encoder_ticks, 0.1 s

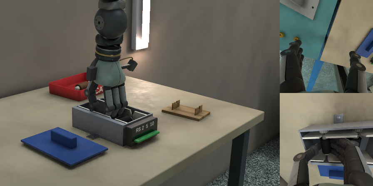R joints 93 19 -113 91 -68 -5 -3, 560 -94 34, 12 -3 -99, -96 26 -13, 20, tips 0 -21 145, 23 17 147, 0 17 147, -23 17 146. L joints 114 41 -124 86 -73 19 -137, 591 320 160, 0 0 -100, 0 -100 0, 126, tips 0 76 145, 23 -74 147, 0 -74 147, -23 -74 147. Torso joints 787. Base. Camera 66 740 401, 40 -86 -31, -90 -43 3
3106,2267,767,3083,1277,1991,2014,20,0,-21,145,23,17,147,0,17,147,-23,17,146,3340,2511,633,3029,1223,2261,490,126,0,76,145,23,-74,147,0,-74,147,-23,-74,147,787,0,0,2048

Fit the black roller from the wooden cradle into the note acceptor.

3106,2268,767,3085,1276,1991,2013,21,0,-21,144,23,18,146,0,18,147,-23,18,146,3340,2511,633,3029,1222,2261,490,126,0,76,145,23,-74,147,0,-74,147,-23,-74,147,787,0,0,2048
